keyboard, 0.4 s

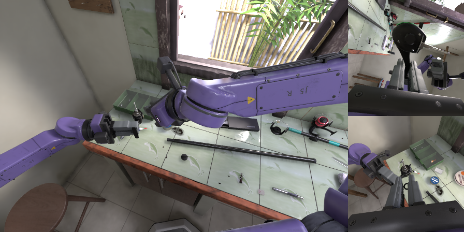R -62 322 294, -56 64 52, 67 -2 74, 14. L -128 418 295, 100 1 6, 0 -99 13, 14. Base. Head -9 50. Camera 658, 0 77 64, 100 0 0

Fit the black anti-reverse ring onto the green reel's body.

R> a7 f4 w4 x3 L> x14
